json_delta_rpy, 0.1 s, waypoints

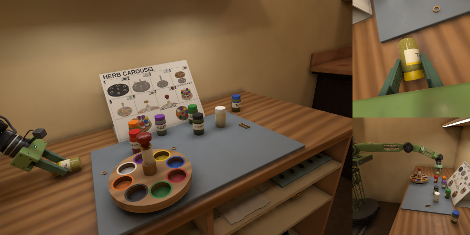R 1143 128 16, -4 -64 -77, -100 7 0, 43. Base. Camera 511 -13 372, 85 -37 -39, -44 -89 -11

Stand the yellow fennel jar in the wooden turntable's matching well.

{"arm": {"position": {"x": -1.9, "y": -0.7, "z": 21.5}, "rotation": {"roll": 3.9, "pitch": 3.9, "yaw": 2.5}, "grip": 0.37}, "base": {"forward": 0.0, "left": -0.6, "turn_left": 0.0}}
